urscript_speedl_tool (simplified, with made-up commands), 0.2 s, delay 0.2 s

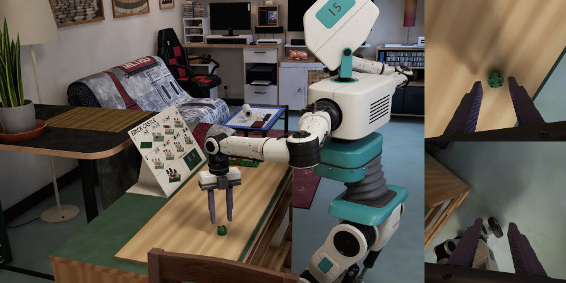R 543 609 2050, 0 100 0, 98 0 17, 44. L -2 734 1335, 0 100 0, 97 0 25, 44. Base. Camera 803, -1 33 94, 100 4 0

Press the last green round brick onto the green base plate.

right: speedl(in_tool([0.000, 0.000, 0.000, 0.00, 0.00, 0.00]), a=5)
right: rq_move(168)
left: speedl(in_tool([0.000, 0.000, 0.014, 0.00, 0.00, 0.00]), a=5)
left: rq_move(168)
set_base([0.000, 0.000, 0.00])
